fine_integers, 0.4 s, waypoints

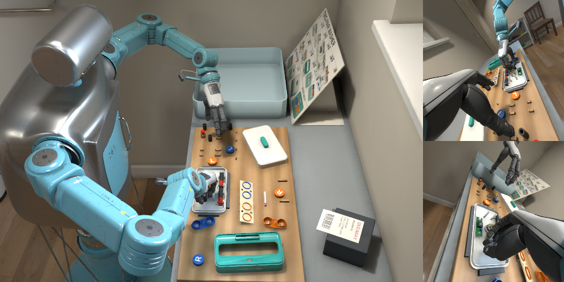R 400 -51 53, -2 7 -100, 50 86 5, 19, tips 15 30 124, 24 64 125, 6 64 126. L 421 198 130, -1 -25 -97, -42 88 -22, 96, tips 16 10 123, 23 -104 125, 6 -100 126. Base. Camera 513 -891 1067, -7 73 -68, 100 5 -5
39970,-5094,5336,-8081,-29892,-1011,1914,1507,2985,12424,2369,6407,12532,632,6391,12551,42139,19839,12971,6519,-29877,3760,9600,1572,1026,12324,2278,-10368,12495,566,-9982,12565,0,0,0

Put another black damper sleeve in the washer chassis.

39969,-5097,5983,-8080,-29891,-1010,1920,1523,2995,12468,2350,6423,12537,634,6382,12554,42071,20148,12807,6341,-30028,3427,9600,1475,866,12419,2395,-10261,12478,594,-10492,12551,-6,-10,-3
